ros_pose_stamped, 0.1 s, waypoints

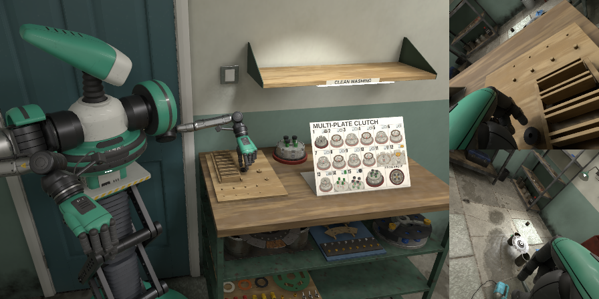R 485 -202 278, 13 2 -99, 97 21 13, 5, tips 15 32 125, 16 61 126, 7 43 74, -10 40 66, -21 39 59. L 106 583 36, -1 0 -100, -95 30 1, 21, tips 15 -21 125, 16 -71 125, 6 -44 74, -10 -40 66, -21 -39 60. Base. Camera 1076 -389 801, -67 59 -44, 66 75 0
right_pose: {position: {x: 0.4852, y: -0.2022, z: 0.2779}, orientation: {x: 0.626, y: 0.777, z: 0.049, w: 0.046}}
right_gripper: {position: 0.0046}
right_thumb: {thumb_x: 0.0149, thumb_y: 0.0324, thumb_z: 0.1246}
right_index: {index_x: 0.0156, index_y: 0.0611, index_z: 0.1257}
right_middle: {middle_x: 0.0065, middle_y: 0.0431, middle_z: 0.0736}
right_ring: {ring_x: -0.0101, ring_y: 0.0401, ring_z: 0.0661}
right_little: {little_x: -0.0212, little_y: 0.0391, little_z: 0.0594}
left_pose: {position: {x: 0.1057, y: 0.5831, z: 0.0355}, orientation: {x: 0.590, y: -0.807, z: -0.003, w: 0.002}}
left_gripper: {position: 0.0210}
left_thumb: {thumb_x: 0.0151, thumb_y: -0.0214, thumb_z: 0.1245}
left_index: {index_x: 0.0156, index_y: -0.0713, index_z: 0.1249}
left_middle: {middle_x: 0.0060, middle_y: -0.0435, middle_z: 0.0744}
left_ring: {ring_x: -0.0099, ring_y: -0.0400, ring_z: 0.0659}
left_little: {little_x: -0.0212, little_y: -0.0389, little_z: 0.0597}
base: {forward: 0.0000, left: 0.0000, turn_left: 0.000}

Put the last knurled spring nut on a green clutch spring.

right_pose: {position: {x: 0.4851, y: -0.2026, z: 0.2779}, orientation: {x: 0.622, y: 0.780, z: 0.051, w: 0.045}}
right_gripper: {position: 0.0054}
right_thumb: {thumb_x: 0.0148, thumb_y: 0.0325, thumb_z: 0.1246}
right_index: {index_x: 0.0163, index_y: 0.0613, index_z: 0.1258}
right_middle: {middle_x: 0.0065, middle_y: 0.0431, middle_z: 0.0737}
right_ring: {ring_x: -0.0101, ring_y: 0.0401, ring_z: 0.0659}
right_little: {little_x: -0.0210, little_y: 0.0391, little_z: 0.0594}
left_pose: {position: {x: 0.1059, y: 0.5830, z: 0.0282}, orientation: {x: 0.594, y: -0.804, z: 0.000, w: 0.003}}
left_gripper: {position: 0.0208}
left_thumb: {thumb_x: 0.0153, thumb_y: -0.0216, thumb_z: 0.1238}
left_index: {index_x: 0.0155, index_y: -0.0715, index_z: 0.1249}
left_middle: {middle_x: 0.0056, middle_y: -0.0437, middle_z: 0.0740}
left_little: {little_x: -0.0209, little_y: -0.0389, little_z: 0.0599}
